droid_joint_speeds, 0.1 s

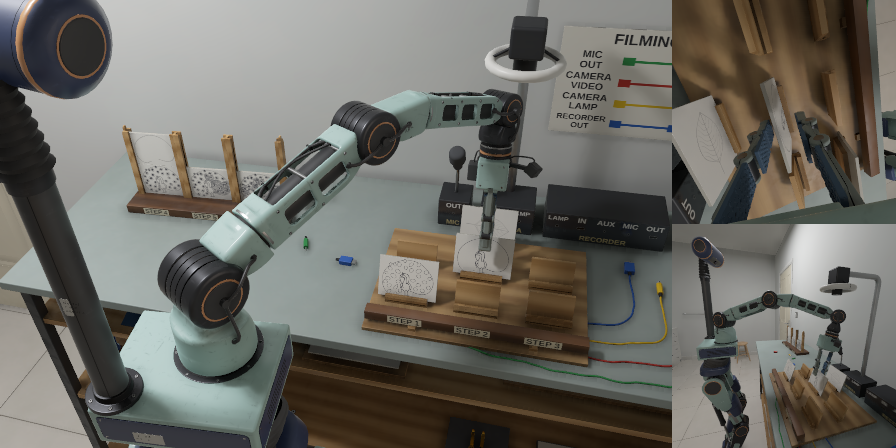R joints 39 65 -6 44 -4 84 55, 476 -440 111, -26 2 -97, -96 9 26, 34. Torso joints 422. Base. Camera -671 -372 1021, 77 17 -61, 18 -98 -5

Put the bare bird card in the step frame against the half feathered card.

[0.00, 0.06, 0.00, -0.03, 0.00, -0.04, 0.00, 0.76, 0.000, 0.000, 0.000, 0.00]
